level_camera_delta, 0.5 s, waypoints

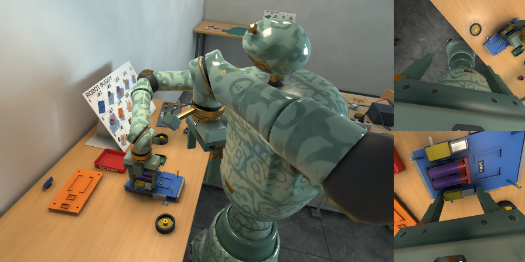R -134 663 604, 0 100 1, 98 0 -20, 70. L 42 378 423, 0 100 0, -37 0 93, 110. Base. Camera 728, 5 57 82, 100 -9 0

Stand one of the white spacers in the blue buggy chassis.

R500459555500499500500 L500500500 B500500500
